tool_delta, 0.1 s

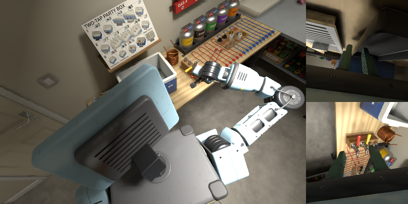R 159 715 524, -8 86 50, -80 -36 49, 50. L -482 1054 408, 61 65 46, -61 1 79, 22. Base. Camera 1079, -14 87 46, 99 16 0

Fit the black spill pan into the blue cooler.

L500500503500500500500 B500500500
